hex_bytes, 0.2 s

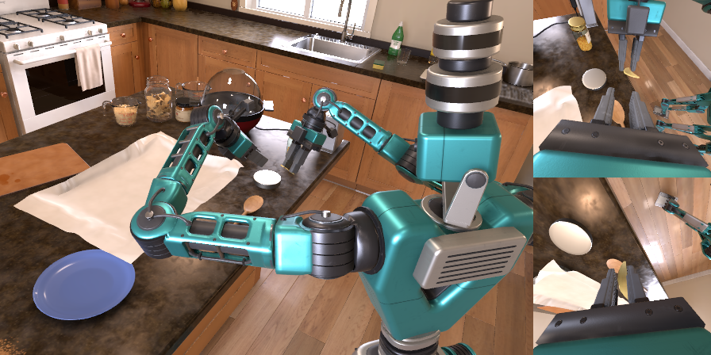R 124 580 1002, -35 91 -24, 64 5 -76, 20. L 26 527 945, 60 66 44, 52 9 -85, 29. Camera 700, 5 53 85, 100 -9 0

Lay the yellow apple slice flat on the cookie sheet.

7EC7D47CA81D7E09B0CA6800800800800800800B1D
